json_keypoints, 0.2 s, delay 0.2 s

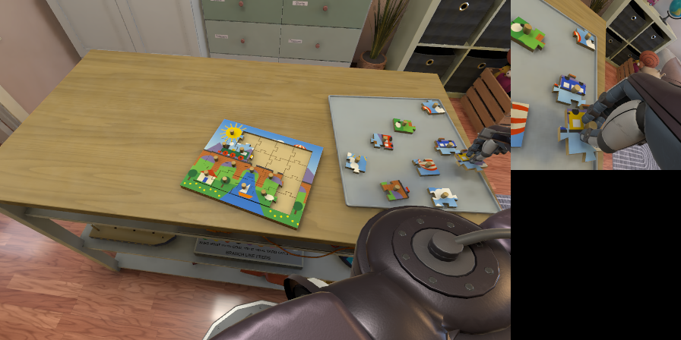R 118 -678 62, 0 0 -100, 48 -88 0, 5, tips 13 29 105, 20 46 106, 5 48 105, -8 34 53, -18 34 47. Base. Head -34 55. Camera 108 -45 530, 48 -32 -82, -57 -82 0
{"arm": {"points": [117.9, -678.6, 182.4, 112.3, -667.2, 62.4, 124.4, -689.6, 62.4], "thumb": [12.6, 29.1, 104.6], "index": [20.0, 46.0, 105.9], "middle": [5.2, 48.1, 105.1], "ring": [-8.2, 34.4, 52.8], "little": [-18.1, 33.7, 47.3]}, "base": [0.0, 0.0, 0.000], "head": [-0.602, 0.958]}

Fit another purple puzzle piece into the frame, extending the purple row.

{"arm": {"points": [120.4, -674.8, 188.4, 116.0, -665.8, 68.4, 126.2, -683.0, 68.4], "thumb": [13.6, 35.1, 103.6], "index": [19.4, 43.6, 104.6], "middle": [5.3, 45.1, 104.1], "ring": [-8.2, 34.4, 51.8], "little": [-18.1, 33.7, 46.5]}, "base": [-0.1, -0.1, 0.000]}
